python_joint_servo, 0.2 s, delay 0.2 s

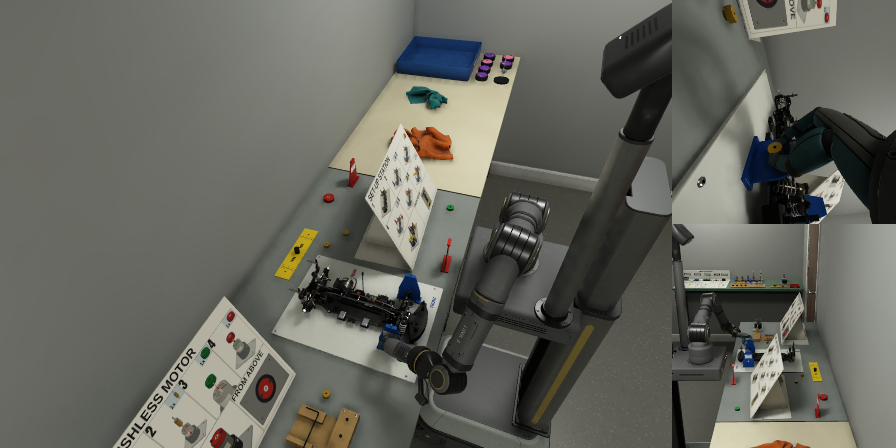R joints -86 59 -9 87 -55 78 109, 300 341 49, 31 -58 -76, 92 -1 38, 4, tips 12 28 103, 14 52 105, 6 36 56. Torso joints 583. Base. Camera 133 944 1066, 32 -66 -68, -92 -39 -6
arm.servo_j([-1.508, 1.028, -0.161, 1.510, -0.958, 1.363, 1.906])
arm.gripper.move(0.004)
arm.move_thumb(0.012, 0.028, 0.103)
arm.move_index(0.014, 0.052, 0.105)
arm.move_middle(0.006, 0.036, 0.056)
torso.move(0.583)
base.move(0.000, 0.000, 0.000)

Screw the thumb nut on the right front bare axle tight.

arm.servo_j([-1.512, 1.030, -0.163, 1.509, -0.965, 1.364, 1.907])
arm.gripper.move(0.005)
arm.move_thumb(0.012, 0.026, 0.104)
arm.move_index(0.015, 0.054, 0.105)
